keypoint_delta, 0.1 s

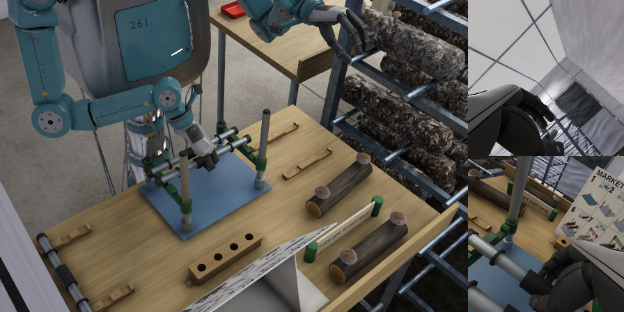R -47 939 932, 6 96 27, 61 18 -77, 25, tips 16 27 124, 23 68 125, 7 67 126. L 282 585 918, 51 57 -64, -36 82 45, 33, tips 15 -23 124, 24 -71 126, 7 -70 125. Base. Camera 1066, 2 70 71, 100 -3 0

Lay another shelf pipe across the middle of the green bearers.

R500508500509503488491497512t501516495i499492498m499491496 L500500500i500500500m500500500 B500500500
